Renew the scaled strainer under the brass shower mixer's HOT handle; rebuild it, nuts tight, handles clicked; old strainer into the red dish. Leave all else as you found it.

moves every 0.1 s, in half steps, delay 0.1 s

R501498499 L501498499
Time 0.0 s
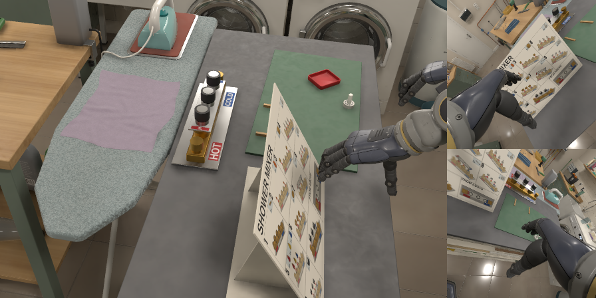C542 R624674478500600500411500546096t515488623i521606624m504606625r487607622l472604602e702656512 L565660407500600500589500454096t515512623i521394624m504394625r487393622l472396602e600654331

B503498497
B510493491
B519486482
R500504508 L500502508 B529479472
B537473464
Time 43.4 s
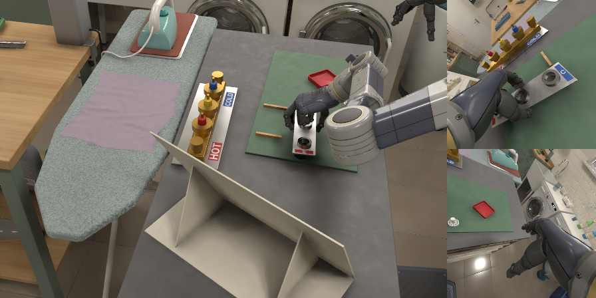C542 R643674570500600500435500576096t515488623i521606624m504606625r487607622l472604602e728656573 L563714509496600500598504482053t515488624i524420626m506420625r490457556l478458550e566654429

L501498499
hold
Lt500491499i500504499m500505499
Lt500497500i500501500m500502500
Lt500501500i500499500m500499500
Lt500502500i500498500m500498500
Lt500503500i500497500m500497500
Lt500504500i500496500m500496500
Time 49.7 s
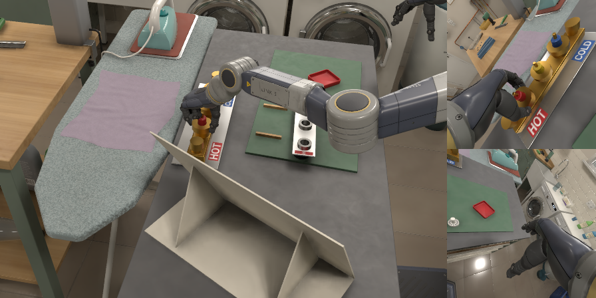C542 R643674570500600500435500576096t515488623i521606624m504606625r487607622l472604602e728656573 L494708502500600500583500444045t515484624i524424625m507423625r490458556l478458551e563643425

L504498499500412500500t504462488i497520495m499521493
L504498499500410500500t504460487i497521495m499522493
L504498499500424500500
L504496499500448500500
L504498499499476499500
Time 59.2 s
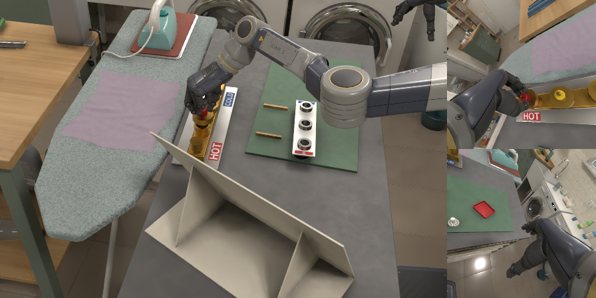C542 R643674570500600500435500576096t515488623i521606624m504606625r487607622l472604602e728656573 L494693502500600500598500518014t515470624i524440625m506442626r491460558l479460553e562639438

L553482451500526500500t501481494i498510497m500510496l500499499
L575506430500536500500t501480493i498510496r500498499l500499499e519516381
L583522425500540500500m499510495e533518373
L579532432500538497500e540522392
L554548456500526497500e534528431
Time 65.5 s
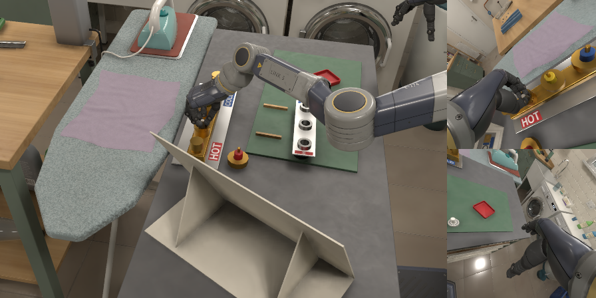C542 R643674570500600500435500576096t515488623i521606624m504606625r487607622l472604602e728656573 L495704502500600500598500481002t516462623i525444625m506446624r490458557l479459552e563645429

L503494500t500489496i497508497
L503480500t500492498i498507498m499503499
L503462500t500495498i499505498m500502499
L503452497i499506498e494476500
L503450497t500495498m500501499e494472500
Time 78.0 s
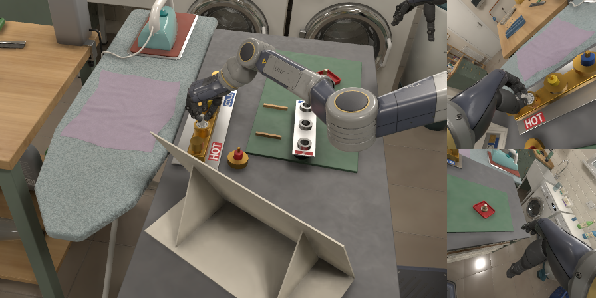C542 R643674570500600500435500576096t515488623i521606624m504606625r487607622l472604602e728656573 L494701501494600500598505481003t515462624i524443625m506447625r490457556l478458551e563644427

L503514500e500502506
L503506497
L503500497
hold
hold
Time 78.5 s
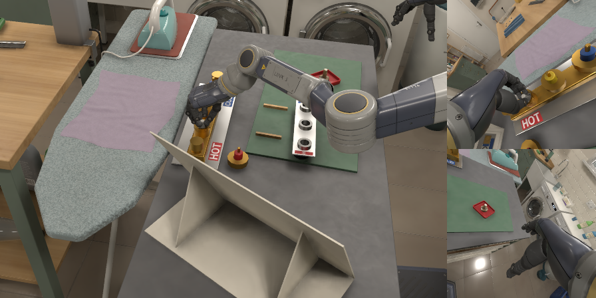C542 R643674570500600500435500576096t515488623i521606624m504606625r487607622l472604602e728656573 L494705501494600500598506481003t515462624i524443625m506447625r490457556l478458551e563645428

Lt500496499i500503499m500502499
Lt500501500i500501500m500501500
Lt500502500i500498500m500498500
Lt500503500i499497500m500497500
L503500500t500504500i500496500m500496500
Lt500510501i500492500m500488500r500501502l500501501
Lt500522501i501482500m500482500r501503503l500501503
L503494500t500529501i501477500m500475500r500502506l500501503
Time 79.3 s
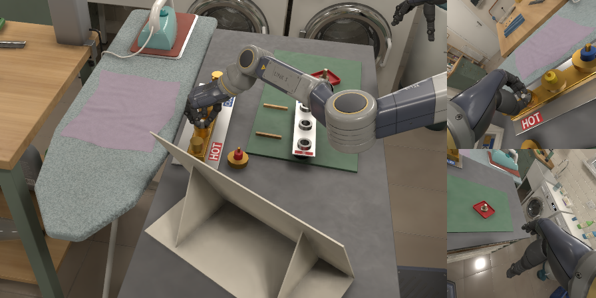C542 R643674570500600500435500576096t515488623i521606624m504606625r487607622l472604602e728656573 L494705501494600500598506481009t515464623i524439625m506441625r490458556l478459551e563645428

L509474497t501531501i500486500m500486500r500501504l501502504
L514454489t500513500i499497500m500496500l501501505
L537460467501500499500t500497500i499503500r500500502
L565482443500500494500t500492500m500502500r500500502l500500502e514492428
L585502426499500493500t500493500r500500502l500500502e524500413
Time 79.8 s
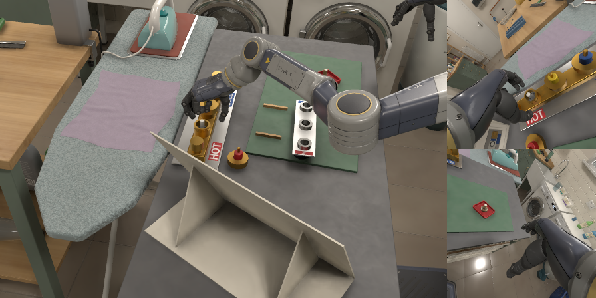C542 R643674570500600500435500576096t515488623i521606624m504606625r487607622l472604602e728656573 L498698499495600501598505481056t515491624i524420625m506421625r490460562l479461558e564643422

L590516421499500493500r500500502e533510413
L569526442r500500502e529518438
L542530468499500496500e517516472
L519522488r500500501
hold
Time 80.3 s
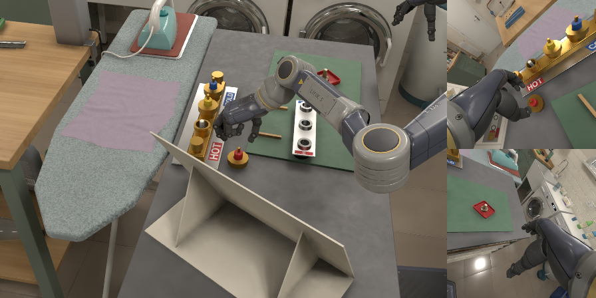C542 R643674570500600500435500576096t515488623i521606624m504606625r487607622l472604602e728656573 L517702483499600500598501481048t515485624i524422625m506422625r490460565l478461560e571645403

hold
hold
hold
hold
hold
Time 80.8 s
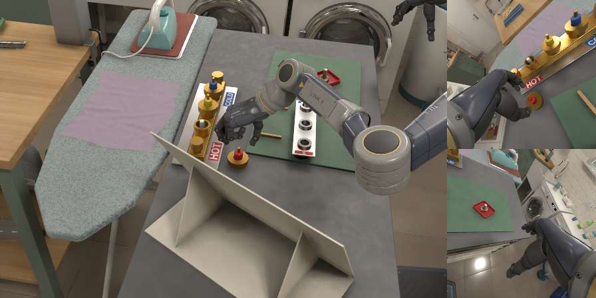C542 R643674570500600500435500576096t515488623i521606624m504606625r487607622l472604602e728656573 L517703482500600500598500481048t515484624i524422625m506422625r490460566l478461560e571645403

L501500499
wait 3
L503512500t500495500i500505500m500505500
L503526500
L503532500m500504500
L503530500t500497500i500504500m500504500
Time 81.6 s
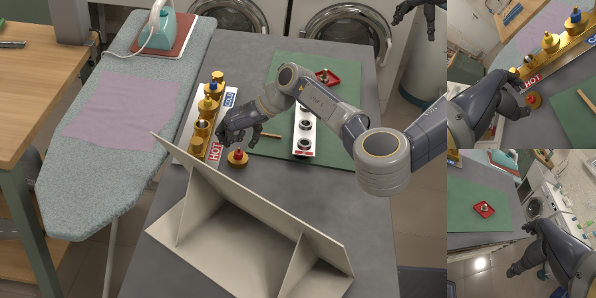C542 R643674570500600500435500576096t515488623i521606624m504606625r487607622l472604602e728656573 L517707482500600500598500481040t515481624i523426625m506425625r490460566l478461560e571647403

L503530500t500497500i500504500m500504500
L501528499t500497500i500504500m500504500
L501516499t500497500i500504500m500504500
Lt500497500i500504500m500504500
L503498500t500497500i500504500m500504500
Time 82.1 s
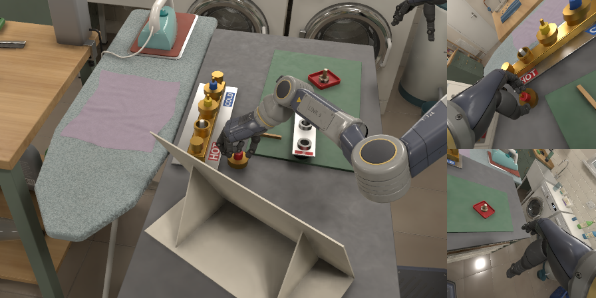C542 R643674570500600500435500576096t515488623i521606624m504606625r487607622l472604602e728656573 L517714482500600499598500481030t515477624i523432625m506431625r490460566l478461560e573652404

Lt500497500i500504500m500504500
Lt499497500i500504500m500504500
Lt499497500i500504500m500504500
Lt500496500i500504500m500504500
Lt500496500i500499500m500505500
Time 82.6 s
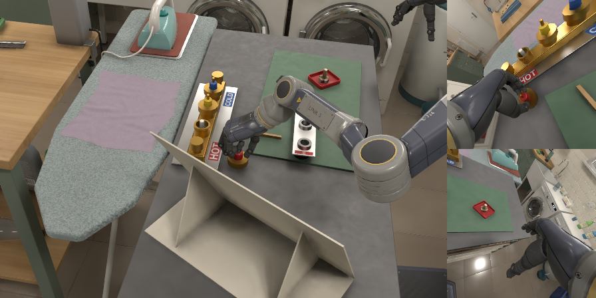C542 R643674570500600500435500576096t515488623i521606624m504606625r487607622l472604602e728656573 L517714482500600500598500481020t515472624i524437625m506438625r490460566l478461560e573652404

Lt500501500m500505500
Lt500496499i500503499m500501499
Lt501488497i499507498m500504497r500500498l501500498
Li499506499r500500497l501500497
Lt501491497i499504499r500500497
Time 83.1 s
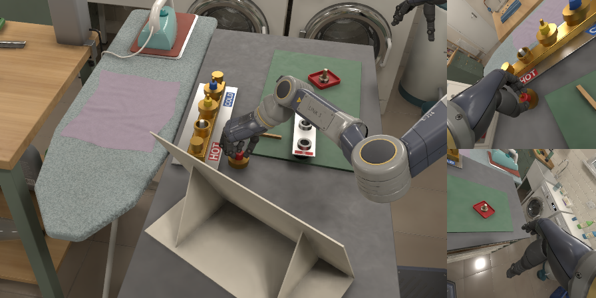C542 R643674570500600500435500576096t515488623i521606624m504606625r487607622l472604602e728656573 L517714482500600500598500481016t515470624i524439625m506440625r490460565l479461559e573652404

L501494499t501490497i499505499r500500497l501500497e496492501
L501476499t501488497i499507498m499505498r500500497e493482501
L503454500r500500497l500500498e493476498
L503436500t501486496i499508497m500507497r500500497l500500498e492468497
L501428499500498500500t502485495m500507497l500500498e490466498
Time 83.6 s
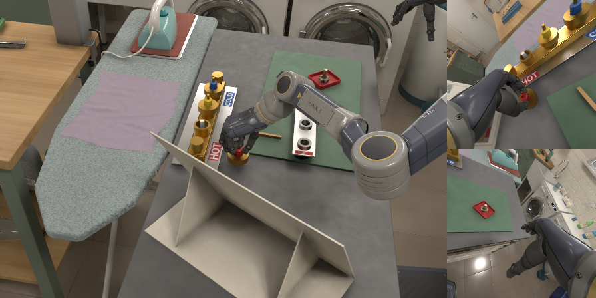C542 R643674570500600500435500576096t515488623i521606624m504606625r487607622l472604602e728656573 L517709482500600500598500481014t515469624i524439625m506441625r490460560l479461555e572648403

L496424504500496500500t502483495i498509497m500507497r500499498l500499498e487466507
L486432514500492500500t502482494l500499498e481466524
L458452538500480500500t502483494m499508497r500499499e468470562
L431474558500466500500i499510497r500499499l500499499e460482603
L420488572500460500500e463486631
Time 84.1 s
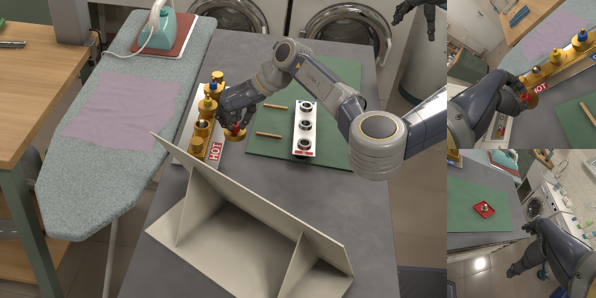C542 R643674570500600500435500576096t515488623i521606624m504606625r487607622l472604602e728656573 L512692486500600500599500489013t515468624i524438625m506442624r490459558l479460552e567639409

L423494569500460500500i498512496m500504498r499499499l500499499
L447500549500470503500t502483495i497516495m501504499r499499499
L471504525500484503500
L487502507500492503500
hold
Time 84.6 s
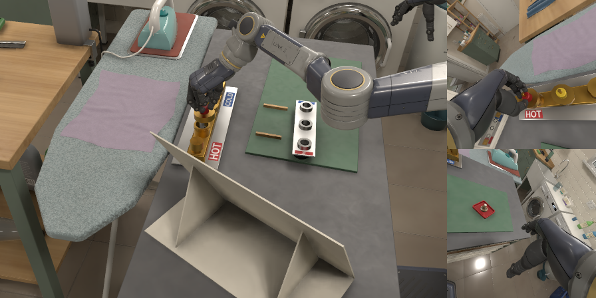C542 R643674570500600500435500576096t515488623i521606624m504606625r487607622l472604602e728656573 L495692501501600500598499518010t514467623i526438626m506445624r490458556l478458551e561638437

hold
Lt503483494i496516494r500499500
L503498500
hold
hold
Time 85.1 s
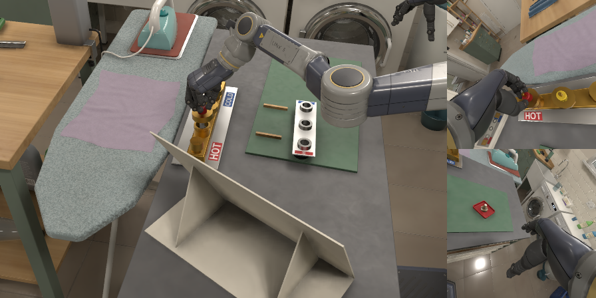C542 R643674570500600500435500576096t515488623i521606624m504606625r487607622l472604602e728656573 L494692501500600500598500519010t514467624i526438626m506445624r490457556l478458551e561638438

hold
L503498500t504483495i495517494m500502499
hold
hold
hold
L502502493506500503500
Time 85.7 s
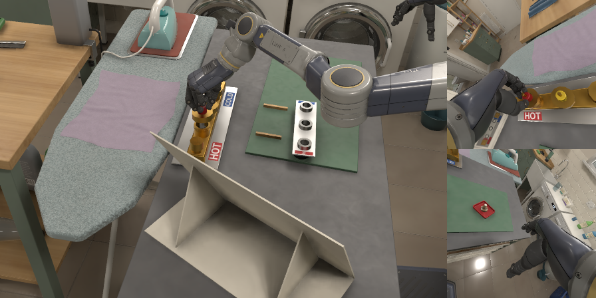C542 R643674570500600500435500576096t515488623i521606624m504606625r487607622l472604602e728656573 L494693502500600500598500519011t515467624i524437626m506446624r490457556l478458551e561638438

L503510489511500506500
L504516490510500507500
L504520496
L501520499501500501500
L503520500
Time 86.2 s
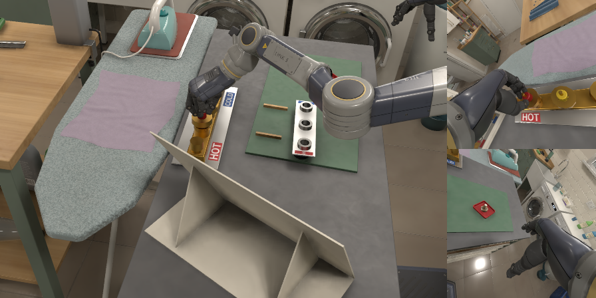C542 R643674570500600500435500576096t515488623i521606624m504606625r487607622l472604602e728656573 L494696500496600505598503519011t515467624i524437626m506446624r490457556l478458551e562641433

L503516500t502482494i497518493m500501500e501504504
L503512497e500498503
Le501502501
hold
L503498500
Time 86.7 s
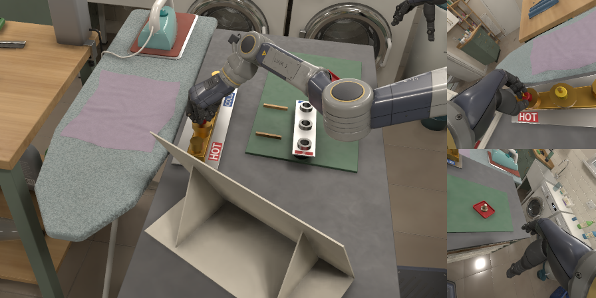C542 R643674570500600500435500576096t515488623i521606624m504606625r487607622l472604602e728656573 L494701500496600506598503519011t515467624i523438626m506446624r490457556l478458551e562643433

hold
Lt503483494
Lt502492498i499508498m500501500
Lt500501500i500499500m500499500
Lt500501500i500498500m500498500
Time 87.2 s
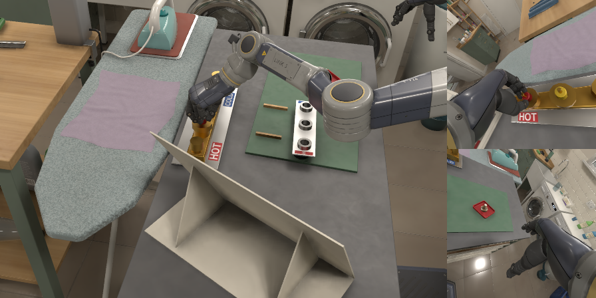C542 R643674570500600500435500576096t515488623i521606624m504606625r487607622l472604602e728656573 L494701500496600506598503519011t515468624i523437626m506446625r490457556l478458551e562643434

Lt500502500i500498500m500497500
L501500499t500503500i499497500m500496500
Lt500508500i500493499m500488500r500501502l500501502
Lt500516500i500486499m500480501r500503504l500501503
Lt500520500i500482499m500477501r500502506l501502506
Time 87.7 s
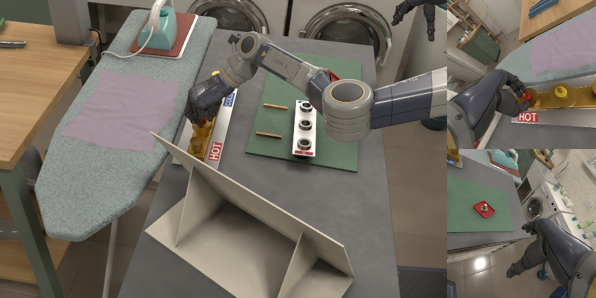C542 R643674570500600500435500576096t515488623i521606624m504606625r487607622l472604602e728656573 L494701500496600506598503519022t515472624i523432626m506439625r490458557l478459551e562643434

Lt500514500i500487500m500483500r500501504
Ll500500503
Lr500500502l500500502
Lr500500502
Lr500500502
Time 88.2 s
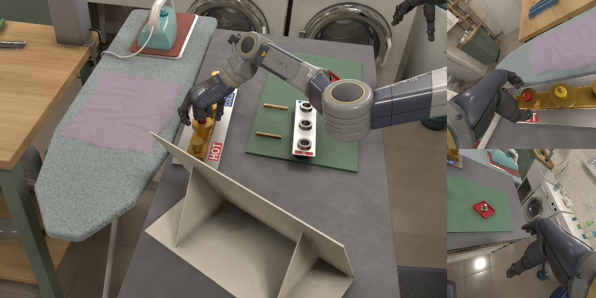C542 R643674570500600500435500576096t515488623i521606624m504606625r487607622l472604602e728656573 L494701500496600506598503519062t515492624i523414626m506415625r490460563l478460558e562643434

Lr500500502l501500501
L503504500499500499500r500500502
L503514503496500496500
L501520507493500496500
L503522509493500496500
L503516506494500497500
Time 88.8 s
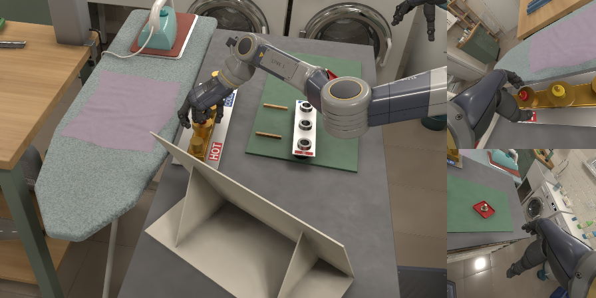C542 R643674570500600500435500576096t515488623i521606624m504606625r487607622l472604602e728656573 L494704501499600502598501519062t514492624i523414626m506414625r490460566l479461559e563644437

hold
hold
L503498497500500500500
hold
L501498499
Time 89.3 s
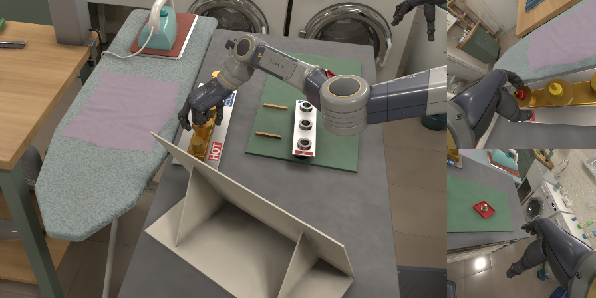C542 R643674570500600500435500576096t515488623i521606624m504606625r487607622l472604602e728656573 L494706502500600500598500519062t515492624i523414626m506414625r490460566l479461559e563644440

L499498493
L496498484
L488498470
L477498461
L457498461e497492503
L441498476t501498500
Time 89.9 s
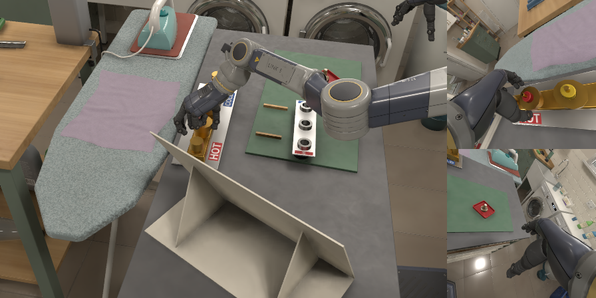C542 R643674570500600500435500576096t515488623i521606624m504606625r487607622l472604602e728656573 L491706496500600500598500519064t514493624i523414626m506414625r490460566l479461559e563645436

L439496506
L450498537t505494500
L481498561
L517498572t508500501
L546498556t508505501
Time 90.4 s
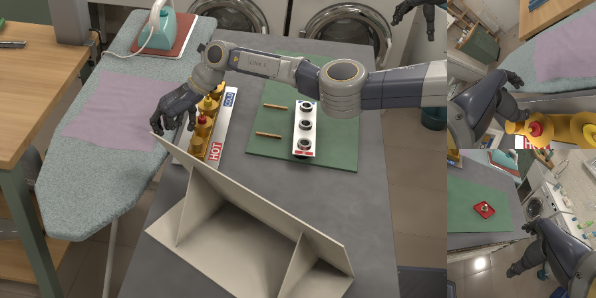C542 R643674570500600500435500576096t515488623i521606624m504606625r487607622l472604602e728656573 L477706498501600500598499519056t511485624i523414626m506414625r490460566l479461559e564643453

L566500528t505511501
L565502487t500511500e486506433
L553500451t496510500e487502415
L522500434t495505500
L486502433t493501500
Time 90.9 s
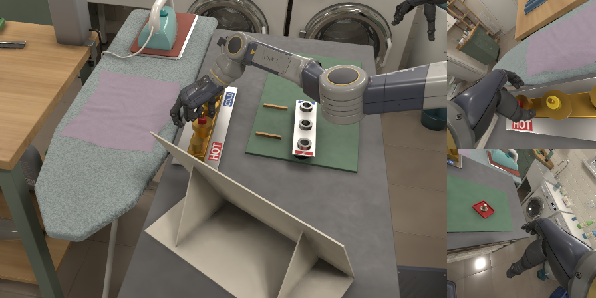C542 R643674570500600500435500576096t515488623i521606624m504606625r487607622l472604602e728656573 L490706503499600500598501519066t522495624i523414626m506414625r490460566l479461559e563643443

L455502457t494496500
L435500488t496492500
L443500527t500490500
L469498560t505490501
L507498571t508494501
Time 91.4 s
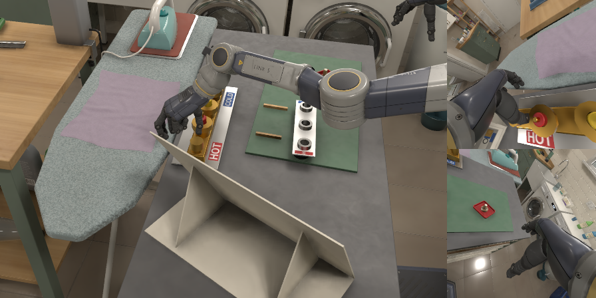C542 R643674569500600500435500576096t515488623i521606624m504606625r487607622l472604602e728656573 L479707495500600500598500519065t507494623i523414626m506414625r490460566l479461559e563643447

L547498563t510501501
L569500531t508508501e492504460
L574502487t502515501e484504423
L553500449t497513500
L520500428t493509499
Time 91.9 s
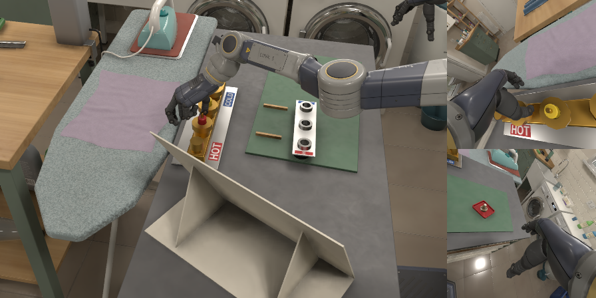C542 R643674570500600500435500576096t515488623i521606624m504606625r487607622l472604602e728656573 L488706506499600500598500519058t523487625i523414626m506414625r490460566l479461559e563643448

L480502433t492503499
L448502455t492497500
L436500492t496494500
L449500530t501493500
L471500553t504494501
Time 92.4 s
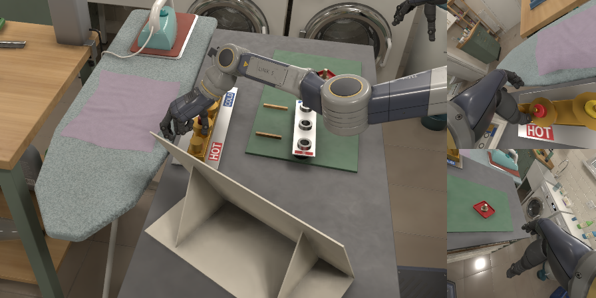C542 R643674569500600500435500576096t515488623i521606624m504606625r487607622l472604602e728656573 L482707493500600500598500519068t510497624i523414626m506414625r490460566l479461559e563644442

L506498564t508496501
L539496563t509501501
L560500539t508508501e495500486
L569500508t504516501
L560500467t498515500
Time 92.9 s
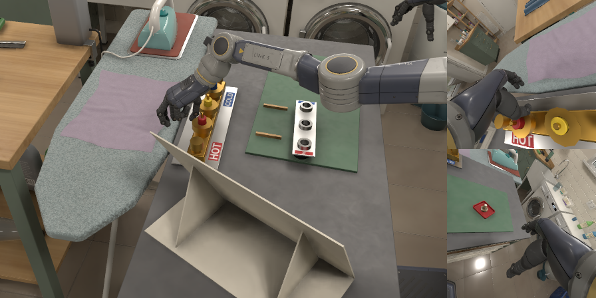C542 R643674570500600500435500576096t515488623i521606624m504606625r487607622l472604602e728656573 L483707507500600500598500519052t520481624i523414626m506414625r490460566l479461559e564643454

L541500438t495511500
L504502432t494505500
L466502441t494500500
L445502475t496496500
L439500512t499493500
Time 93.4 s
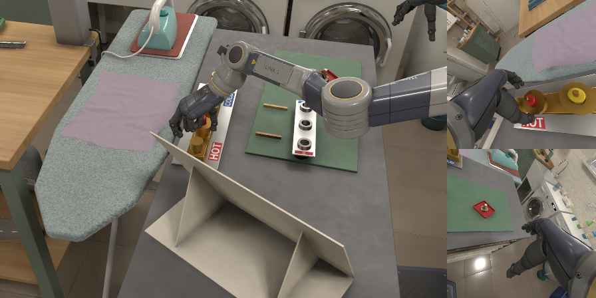C542 R643674569500600500435500576096t515488623i521606624m504606625r487607622l472604602e728656573 L488707494500600500598500519072t514501624i523414626m506414625r490460566l479461559e563644437

L458498543t503492500
L488496568t508492501
L523498570t510497501
L557498553t510505501e499498499
L572500522t506511501
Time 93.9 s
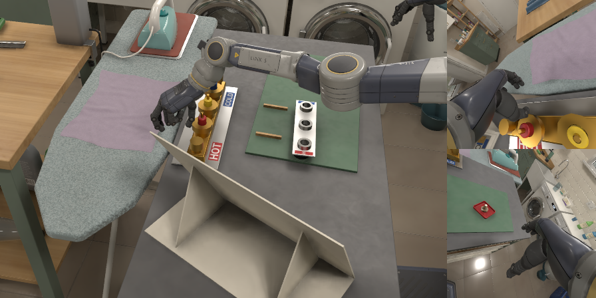C542 R642674570500600500435500576096t515488623i521606624m504606625r487607622l472604602e728656573 L478707503500600500598500519052t513481624i523414626m506414625r490460566l479461559e565643457

L569500488t500513501
L556500471t498510500
L539500471t496504500
L523502481t496499500
L511500492t497497500
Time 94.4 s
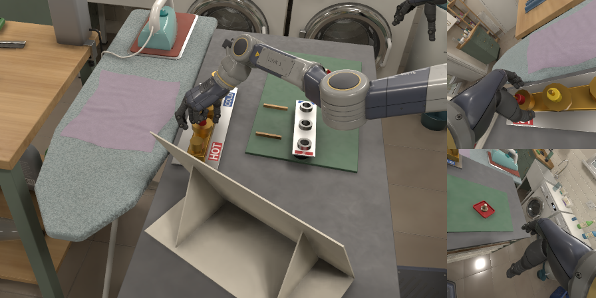C542 R643674570500600500435500576096t515488623i521606624m504606625r487607622l472604602e728656573 L493707503499600500598501519066t518495625i523414626m506414625r490460566l479461559e563644442

hold
hold
hold
hold
hold
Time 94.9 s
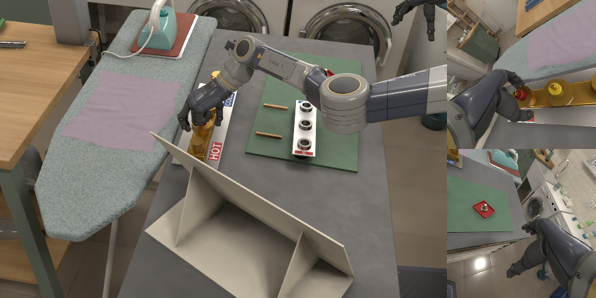C542 R643674570500600500435500576096t515488623i521606624m504606625r487607622l472604602e728656573 L494707502500600500598500519063t515492625i523414626m506414625r490460566l479461559e563644440

hold
L501498499
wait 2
L503500500t500496500i500504500m500505501
L503502500
Lt500496500i500504500m500505500
